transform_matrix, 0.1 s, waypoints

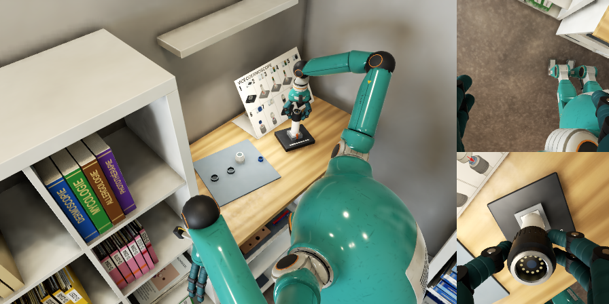R 356 -515 146, 1 1 -100, -89 -46 -1, 37, tips 0 -30 145, 12 24 147, -12 25 147. L 265 339 345, 1 -1 -100, 0 -100 1, 126, tips 0 75 145, 12 -74 147, -12 -74 147. Base. Camera 11 621 1120, 38 -59 -71, -88 -48 -6
right matrix: 0.460 -0.888 0.005 0.356 -0.888 -0.460 0.014 -0.515 -0.010 -0.011 -1.000 0.146; gripper: 0.037; thumb: 0.000 -0.030 0.145; index: 0.012 0.024 0.147; middle: -0.012 0.025 0.147
left matrix: 1.000 0.001 0.005 0.265 0.001 -1.000 -0.006 0.339 0.005 0.006 -1.000 0.345; gripper: 0.126; thumb: 0.000 0.075 0.145; index: 0.012 -0.074 0.147; middle: -0.012 -0.074 0.147
base: 0.000 0.000 0.000

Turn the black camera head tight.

right matrix: 0.479 -0.878 0.005 0.357 -0.878 -0.478 0.015 -0.516 -0.011 -0.012 -1.000 0.146; gripper: 0.033; thumb: 0.000 -0.027 0.145; index: 0.012 0.022 0.146; middle: -0.012 0.024 0.147
left matrix: 1.000 0.001 0.000 0.266 0.001 -1.000 0.000 0.339 0.000 0.000 -1.000 0.345
